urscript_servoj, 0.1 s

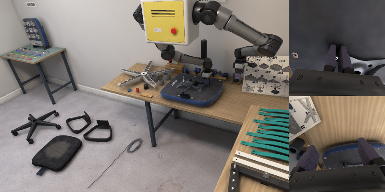R joints 16 60 -57 107 48 -67 -46, 337 -357 828, -1 0 -100, -100 -2 1, 90. L joints 25 -7 -74 58 23 -73 -24, 334 -115 718, 0 0 -100, -100 1 0, 10. Torso joints 485. Base. Camera -1225 -672 1640, 67 53 -52, 55 -82 -14
servoj([0.2847, 1.0505, -0.9992, 1.8621, 0.8455, -1.1770, -0.8069]) # right
rq_move(10) # right
servoj([0.4292, -0.1237, -1.2946, 1.0163, 0.3958, -1.2810, -0.4199]) # left
rq_move(229) # left
set_torso([0.485])
set_base([0.000, 0.000, 0.0000])

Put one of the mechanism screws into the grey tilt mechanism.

servoj([0.4293, -0.1235, -1.2942, 1.0165, 0.3967, -1.2807, -0.4205]) # left
rq_move(201) # left
set_base([0.000, 0.000, -0.0001])
